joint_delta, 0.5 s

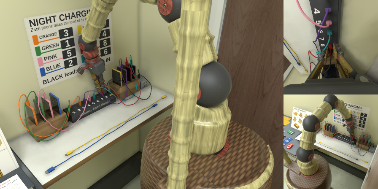R joints 5 30 34 76 -22 38 103, 671 -117 80, 4 -24 -97, 100 0 4, 18. Torso joints 260. Base. Camera -239 533 695, 60 -62 -51, -72 -70 0

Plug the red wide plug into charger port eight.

R503476494513512512485507 B500500500
